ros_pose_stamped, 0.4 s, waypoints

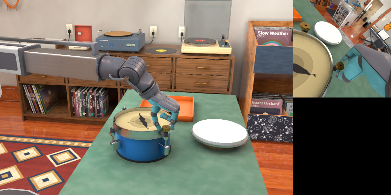R 744 -466 142, -1 1 -100, 99 -14 -1, 11, tips 15 24 122, 15 68 123, 7 32 72, -8 28 66, -17 31 57. Base. Camera 443 -1351 592, 24 91 -35, 97 -25 0
pose: {position: {x: 0.7443, y: -0.4659, z: 0.1416}, orientation: {x: -0.755, y: -0.656, z: -0.001, w: 0.008}}
gripper: {position: 0.0110}
thumb: {thumb_x: 0.0155, thumb_y: 0.0239, thumb_z: 0.1217}
index: {index_x: 0.0151, index_y: 0.0678, index_z: 0.1228}
middle: {middle_x: 0.0067, middle_y: 0.0319, middle_z: 0.0725}
ring: {ring_x: -0.0081, ring_y: 0.0281, ring_z: 0.0663}
little: {little_x: -0.0170, little_y: 0.0307, little_z: 0.0570}
base: {forward: 0.0000, left: 0.0000, turn_left: 0.000}

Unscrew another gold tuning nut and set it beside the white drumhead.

pose: {position: {x: 0.7442, y: -0.4670, z: 0.1415}, orientation: {x: -0.959, y: -0.285, z: 0.003, w: 0.004}}
gripper: {position: 0.0141}
thumb: {thumb_x: 0.0155, thumb_y: 0.0233, thumb_z: 0.1218}
index: {index_x: 0.0144, index_y: 0.0718, index_z: 0.1227}
middle: {middle_x: 0.0067, middle_y: 0.0339, middle_z: 0.0821}
ring: {ring_x: -0.0081, ring_y: 0.0302, ring_z: 0.0738}
little: {little_x: -0.0170, little_y: 0.0306, little_z: 0.0653}
base: {forward: -0.0004, left: 0.0000, turn_left: 0.000}
